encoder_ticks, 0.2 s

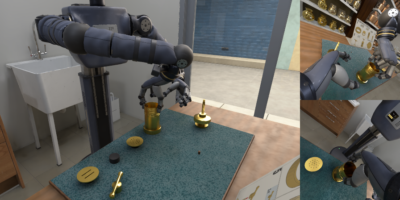R joints 87 2 -101 57 119 -108 -137, 489 -16 913, -1 -1 -100, -97 -24 1, 50, tips 15 13 124, 24 78 125, 6 79 125, -9 40 59, -21 40 54. L joints 3 51 -31 124 28 -22 91, 465 108 901, 19 -89 -41, -98 -20 0, 82, tips 15 2 124, 24 -95 125, 6 -95 125, -10 -40 66, -21 -39 59. Torso joints 681. Camera 1012 -408 1214, -74 55 -39, 60 80 -1
3042,2067,901,2696,3400,821,492,50,15,13,124,24,78,125,6,79,125,-9,40,59,-21,40,54,2079,2632,1690,3457,2368,1796,3086,82,15,2,124,24,-95,125,6,-95,125,-10,-40,66,-21,-39,59,681

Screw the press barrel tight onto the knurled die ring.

3025,2145,929,2742,3466,941,726,36,17,35,121,22,67,123,6,66,122,-9,41,57,-21,40,53,2082,2633,1689,3455,2371,1795,3086,82,15,3,124,24,-96,125,6,-95,125,-10,-41,65,-21,-39,59,680
